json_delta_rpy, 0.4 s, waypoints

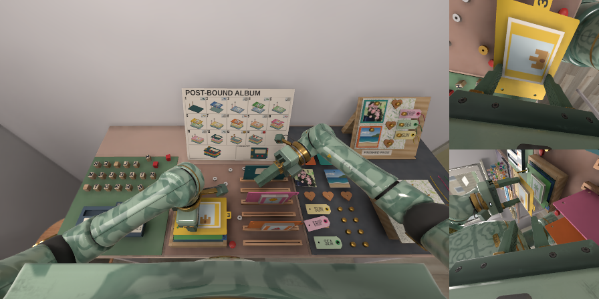R 351 -105 973, -46 81 -38, 19 -33 -93, 26. L 273 90 911, 0 1 -100, -100 0 0, 75. Base. Head 0 54. Camera 107 0 1472, 58 0 -81, 0 -100 0

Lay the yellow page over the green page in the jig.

{"right": {"position": {"x": 45.8, "y": 7.4, "z": -9.1}, "rotation": {"roll": -13.4, "pitch": -7.6, "yaw": -2.7}, "grip": 0.26}, "left": {"position": {"x": -1.3, "y": 13.6, "z": -5.6}, "rotation": {"roll": -0.1, "pitch": 0.0, "yaw": 0.0}, "grip": 0.55}, "head": {"pan": 0.1, "tilt": -0.1}}
